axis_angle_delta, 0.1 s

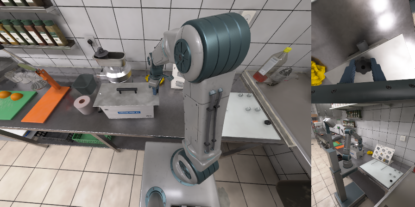R 465 175 191, -1 0 -100, -94 33 1, 32. Base. Head 3 54. Camera -4 154 705, 58 3 -81, 5 -100 0

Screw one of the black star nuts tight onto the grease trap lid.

position: 0.0 -0.1 0.0; gripper: 4.5
base: 0.0 0.0 0.0
